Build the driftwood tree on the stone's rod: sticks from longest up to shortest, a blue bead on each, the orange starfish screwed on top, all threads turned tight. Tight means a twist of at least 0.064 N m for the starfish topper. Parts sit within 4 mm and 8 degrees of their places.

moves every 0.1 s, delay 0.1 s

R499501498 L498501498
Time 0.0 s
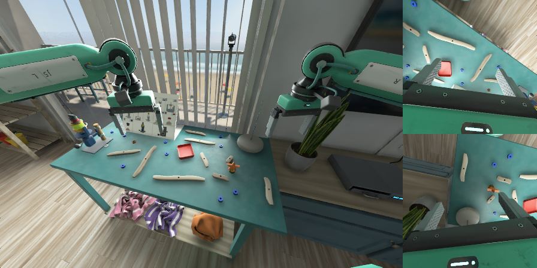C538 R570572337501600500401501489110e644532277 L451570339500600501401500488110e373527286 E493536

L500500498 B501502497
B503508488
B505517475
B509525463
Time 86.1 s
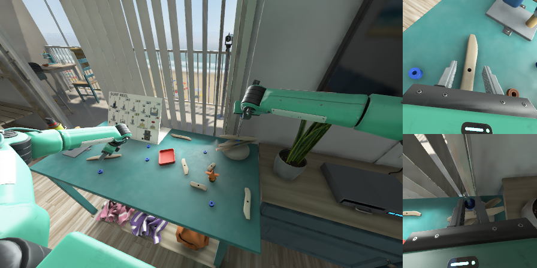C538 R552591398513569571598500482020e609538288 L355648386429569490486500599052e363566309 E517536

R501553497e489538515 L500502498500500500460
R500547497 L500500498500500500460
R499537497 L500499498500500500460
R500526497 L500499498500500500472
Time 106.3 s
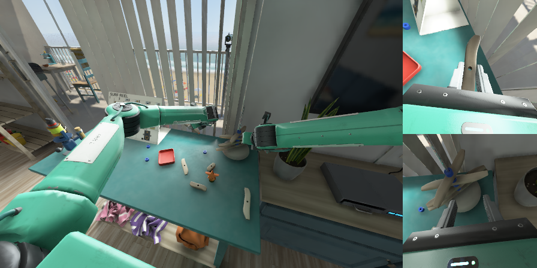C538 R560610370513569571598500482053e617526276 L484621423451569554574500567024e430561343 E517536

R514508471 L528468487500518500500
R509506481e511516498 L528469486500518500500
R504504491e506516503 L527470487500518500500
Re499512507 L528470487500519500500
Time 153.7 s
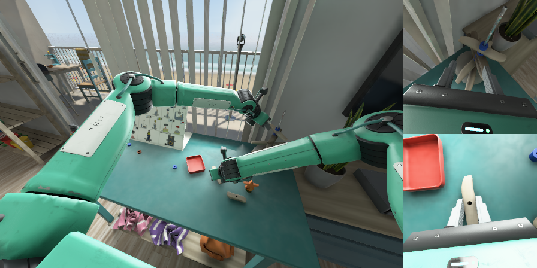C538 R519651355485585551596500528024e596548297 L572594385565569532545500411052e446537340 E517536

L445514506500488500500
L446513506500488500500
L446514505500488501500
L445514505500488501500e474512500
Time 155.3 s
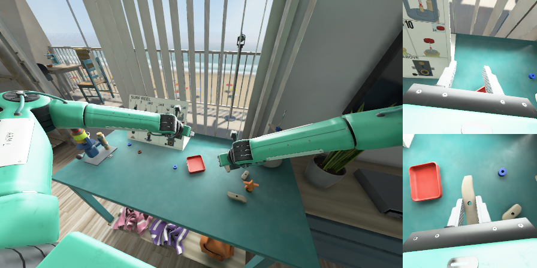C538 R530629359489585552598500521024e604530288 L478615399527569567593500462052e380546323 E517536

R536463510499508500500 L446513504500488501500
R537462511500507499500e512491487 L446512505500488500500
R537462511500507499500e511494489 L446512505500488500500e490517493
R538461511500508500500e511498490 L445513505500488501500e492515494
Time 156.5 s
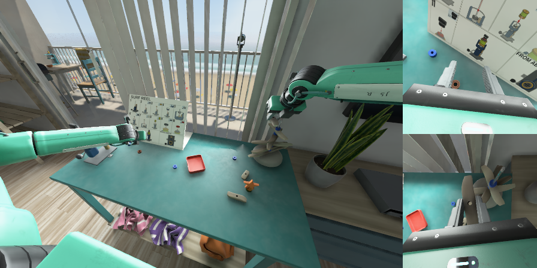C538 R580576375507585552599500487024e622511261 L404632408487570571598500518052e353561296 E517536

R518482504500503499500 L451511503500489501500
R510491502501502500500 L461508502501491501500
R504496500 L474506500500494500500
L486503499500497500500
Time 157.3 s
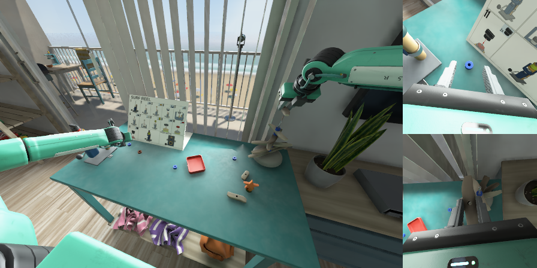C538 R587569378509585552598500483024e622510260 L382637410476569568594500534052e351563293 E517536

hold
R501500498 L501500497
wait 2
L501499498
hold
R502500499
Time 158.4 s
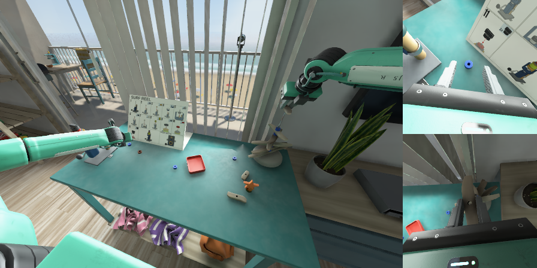C538 R592570383509585552599500483024e623513262 L383637410476569568594500534052e351563293 E517536

R508502505
R504503501
R502503499
R501503498
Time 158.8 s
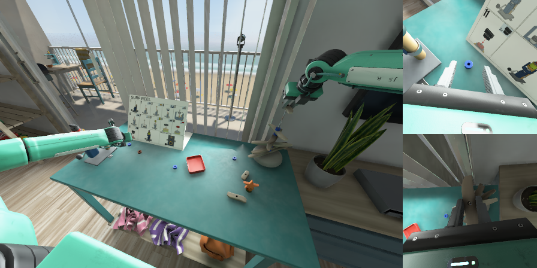C538 R594571385509585552599500483024e623514263 L383637410476569568594500534052e351563293 E517536

R501503498
R501503498
R500504498
R500504498
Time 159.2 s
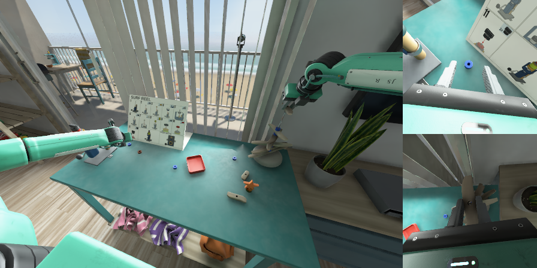C538 R594573385509585552598500483024e623515263 L383637410476569568594500534052e351563293 E517536

R500504498
R501504498
R501503497
hold
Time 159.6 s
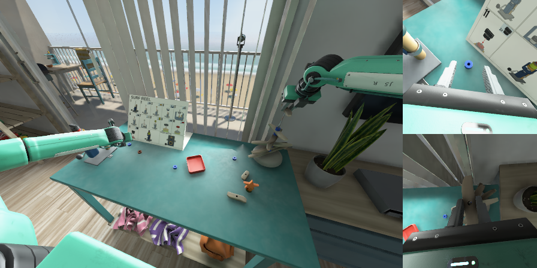C538 R594574385509585552598500483024e623516264 L383637410476569568594500534052e351563293 E517536

hold
hold
R500506498 L498505502500500500488
R500514498 L496511507
R501528499 L494520513
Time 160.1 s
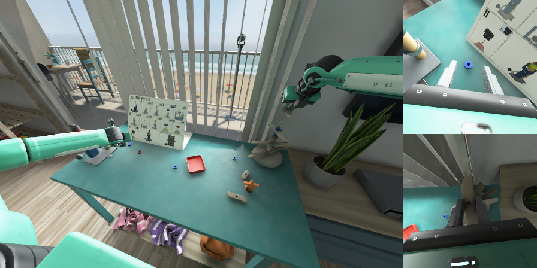C538 R594575385509585552598500483024e623516264 L383638410476569568594500534042e352563294 E517536

R501539498e494525525 L494526515
R501541498e493525525 L497524510
R500535498 L499516502
R500525497 L499508497
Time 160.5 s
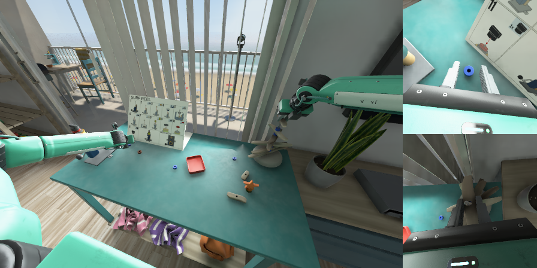C538 R594592385509585552598500483024e624521267 L380649416476569568594500534040e356565301 E517536

R500514497 L500502497
R501506497
hold
hold
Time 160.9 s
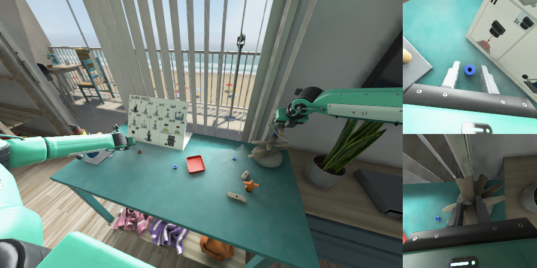C538 R594597385509585553598500483024e624523268 L380650416476569568594500534040e357565301 E517536

L500500498500500500460
hold
hold
hold
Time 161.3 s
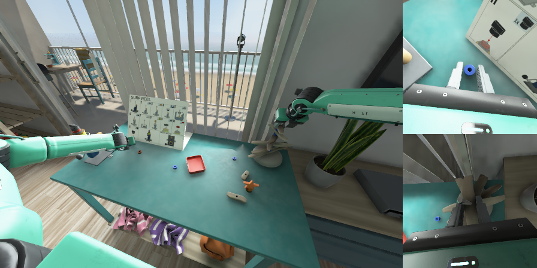C538 R594597385509585552598500483024e625523268 L380650416476569568594500534021e357565301 E517536

hold
hold
R500501498500500500528 L500494498
R500500497 L501486498
R500497494 L510476496500502500500
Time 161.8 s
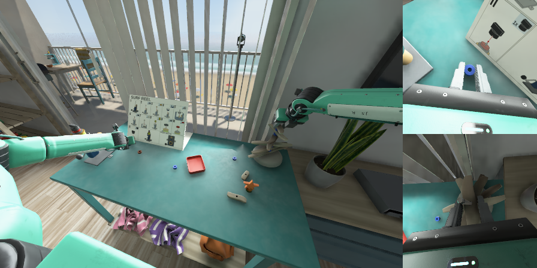C538 R594597385509585552598500483041e625523268 L380648416476569568594500534021e356565301 E517536

R500491489 L522469495500504500500
R499485480 L535471493500505501500
R499480471 L546476491500506500500
R503483462e512504489 L551480491500507500500
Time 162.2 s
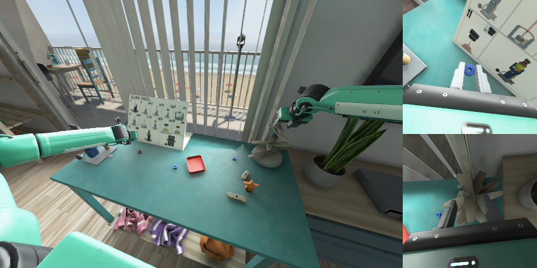C538 R594593379509585553598500483052e626520264 L392636414480569569596500528021e355563298 E517536

R509487455e520511482 L552481490499508500500
R512492451 L553482490500508500500
R513493450 L554482490500507500500
R513494451 L551483490500507500500e528489534
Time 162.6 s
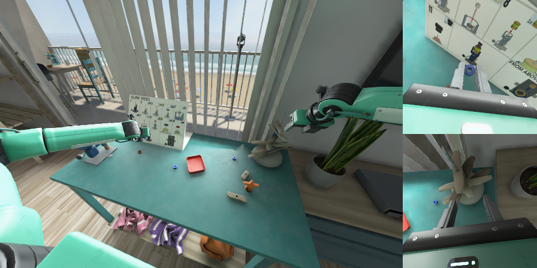C538 R597586358509584553598500483052e638519244 L417627410488569571599500516021e358561304 E517536

R513495450e519516475 L552483491500508500500
R514495450e521521475 L552482491500508500500
R514494451 L552483490499507500500e533493535
R512496455 L552484490499507500500e534496534
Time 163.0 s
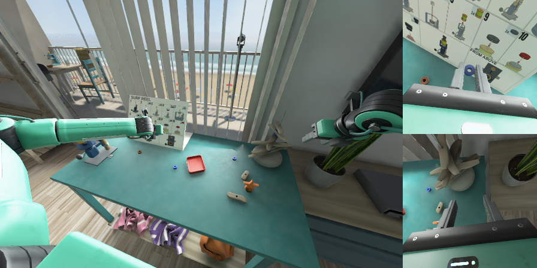C538 R602584339509584553598500483052e646524230 L437620407496569572600500506021e364556310 E517536

R510496461 L552484490500508500500e537493534
R507497471 L552482491501508500500e538491533
R504499482 L551483490500507500500e538492531
R502500491 L551483490499507500500e540492530
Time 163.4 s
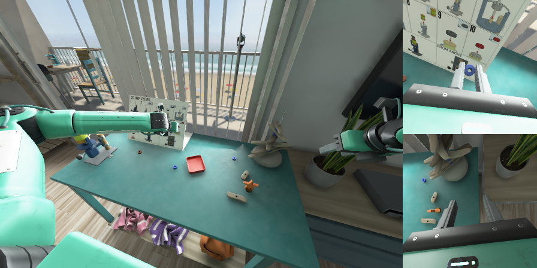C538 R606583325509584553599500483052e652532213 L463612403504569572600500494021e376552322 E517536

L551483491500508500500e543491529
L551483491500508499500e544490527
L552482490500507499500e546491526
L551483490500507500500e547492524
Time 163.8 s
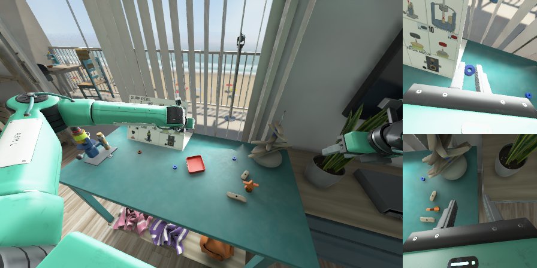C538 R606583324509585552599500483052e652532212 L483605400512570571599500484021e386547328 E517536

L552483490500508500500e548493522
L552482490500508500500e548494520
L551482489500507500500e549495518
L551483489500507499500e549496516
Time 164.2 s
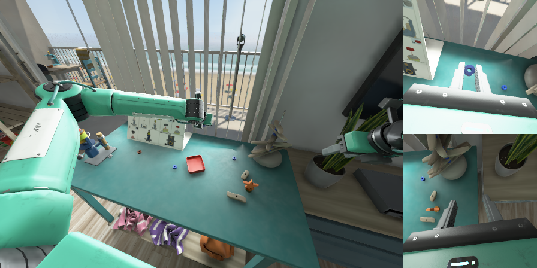C538 R606582324509585552598500483052e651532212 L508596395520570569596500472021e405540336 E517536

L552483489500508499500e549498514
L551482490500508500500e550499512
L550483490500507500500e550500510
L551483490500507499500e551501508
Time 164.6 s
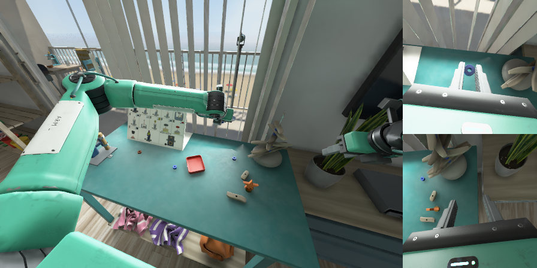C538 R606583324509585552598500483052e651532212 L531589391528570566592500461021e423536339 E517536

L551482489500508499500e551502506
L551482489500508500500
L551482489501508500500
L551483489501508500500
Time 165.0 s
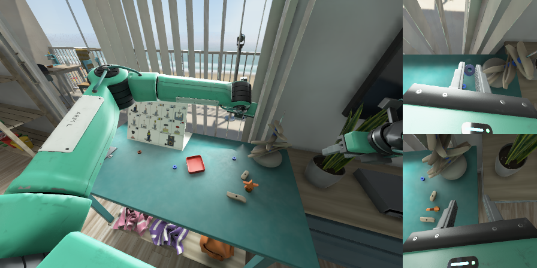C538 R606582324509585552598500483052e651532212 L554581387535570563587500451021e440533339 E517536

L550483489500507499500
L550483489500507499500e553509496
L550483489500508499500e554509493
L546483490500507500500
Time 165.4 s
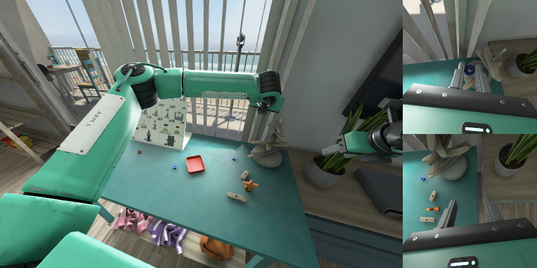C538 R606583324509585552598500483052e651532212 L574574383541570559582500443021e454531337 E517536

L540485491500506500500
L529489492500505499500
L516494495
L505497498
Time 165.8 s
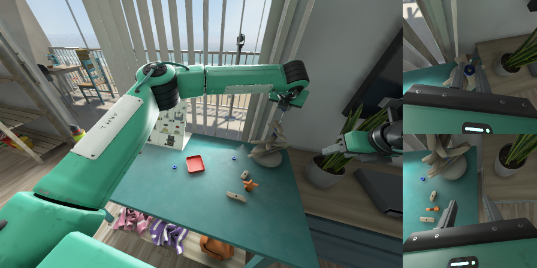C538 R606582324509585552598500483052e651531212 L589568380546570555577500436021e469531333 E517536

hold
L499500498
hold
hold
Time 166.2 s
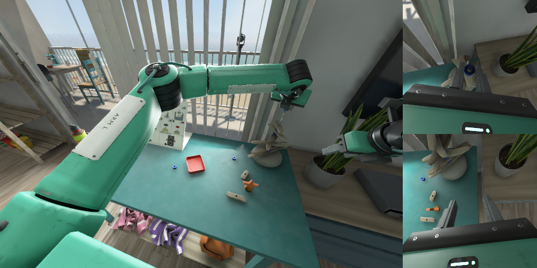C538 R606582324509585552599500483052e651531212 L591568380546570555577500436021e471531332 E517536

hold
R498499499
R497499499
L498500498
hold
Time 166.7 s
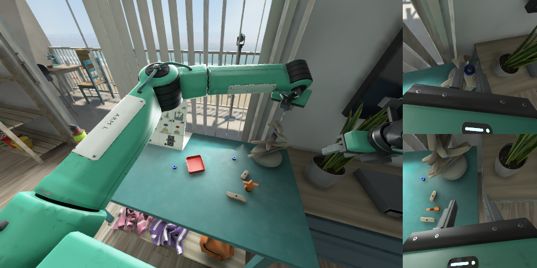C538 R605582324509585552598500483052e651531213 L591568380546570555577500436021e471531332 E517536

hold
L502501505
L506502511
L507504511
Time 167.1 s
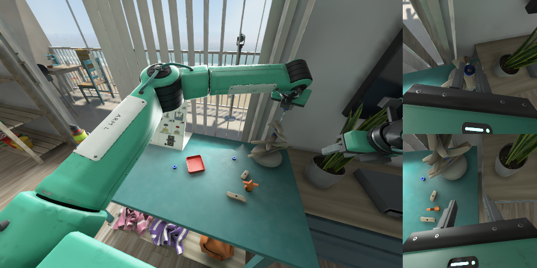C538 R605582324509585552598500483052e651531213 L592568382546570555577500436021e472531332 E517536

L505504508
L502504503
L499504500
hold
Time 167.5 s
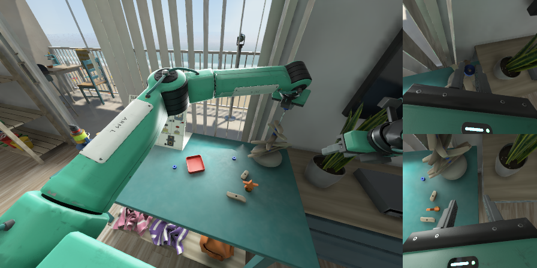C538 R605582324509585552598500483052e651531213 L594570386546570555577500436021e476534331 E517536

hold
hold
L498501498
L498501499
L498502499
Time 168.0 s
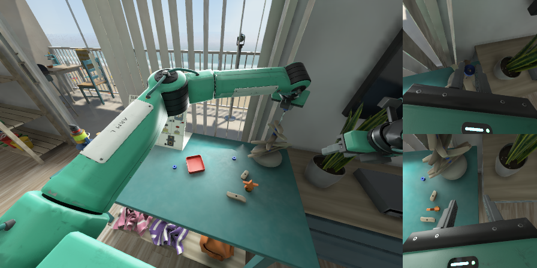C538 R605582324509585552599500483052e651531213 L594571386546570555577500436021e476534332 E517536

L499502498
L499503498
L498503498
L498504498
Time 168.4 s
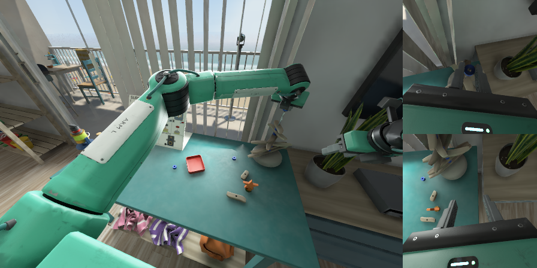C538 R605582324509585552598500483052e651531213 L594572386546570555577500436021e476535332 E517536

L498503498
L498502498
hold
hold
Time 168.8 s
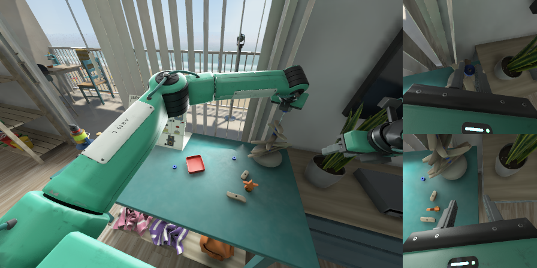C538 R605582324509585552598500483052e651531213 L594573386546570555577500436021e476535332 E517536

hold
L498505497
L498511497
L498522498
L498531498
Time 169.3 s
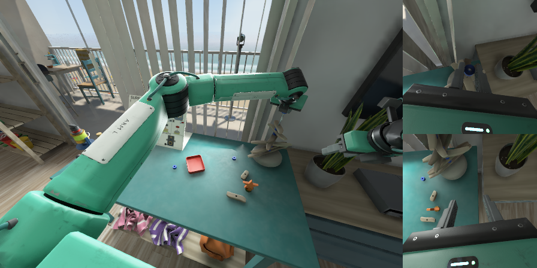C538 R605582324509585552598500483052e651531213 L594575386546570555577500436021e476536332 E517536

L498534498
L498528498
L498520498
L498512498
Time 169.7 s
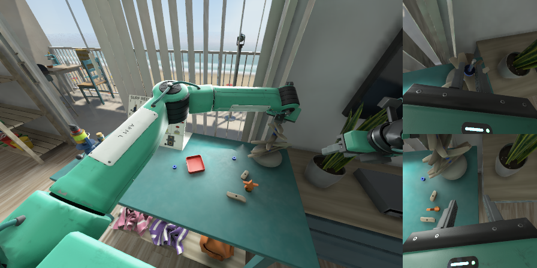C538 R605582324509585552598500483052e651531212 L594589386546570555577500436021e476543334 E517536

hold
hold
L498501498
hold
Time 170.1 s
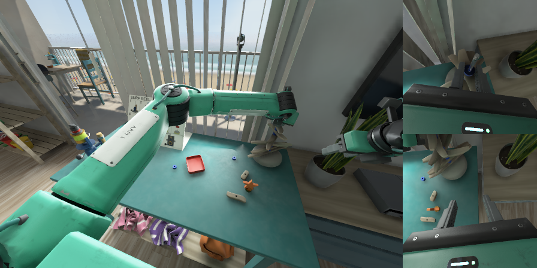C538 R605582324509585552598500483052e651531213 L594592386546570555577500436021e476544335 E517536

L499501498500501500531
hold
L498500498
hold
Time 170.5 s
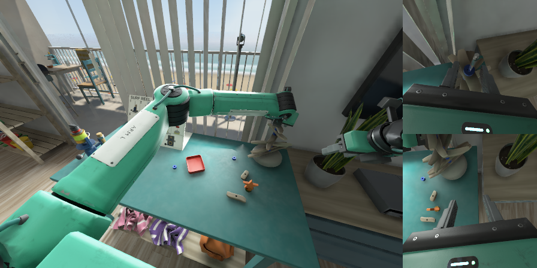C538 R605582324509585552598500483052e651531213 L594592386546570555576500435052e476545335 E517536

L497498497
L495495494
L491491490
L483488481500503500500
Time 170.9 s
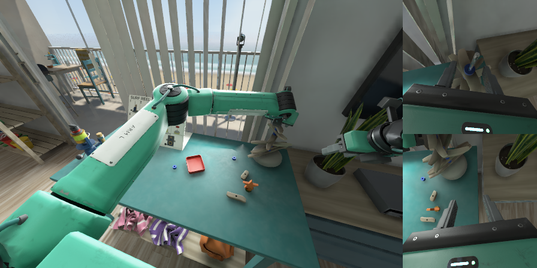C538 R605582324509585552598500483052e651531212 L593591386546570555576500436052e474544335 E517536

L476490473500506500500e480499507
L470503470500512500500
L469519470500517500500
L468529471499519501500
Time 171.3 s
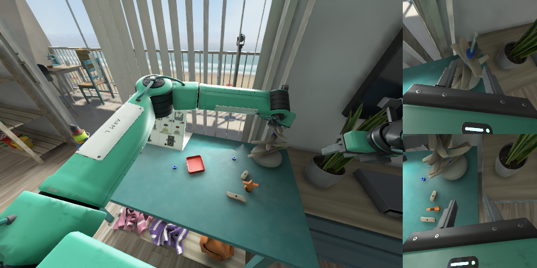C538 R605582324509585552599500483052e651531213 L583590375553569549567500426052e457541340 E517536

L468531471499519501500
L469531470499520500500
L468532468499520500500e466526506
L468531469500520500500e469521503
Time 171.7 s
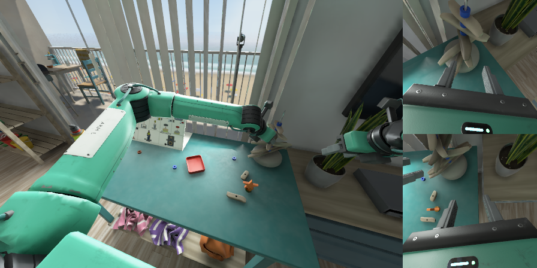C538 R605582324509585552599500483052e651531212 L571601364564569534547500412052e443547342 E517536

L467531469500520500500e470523502
L467531469499520501500
L467531468499520501500
L467531468499520500500
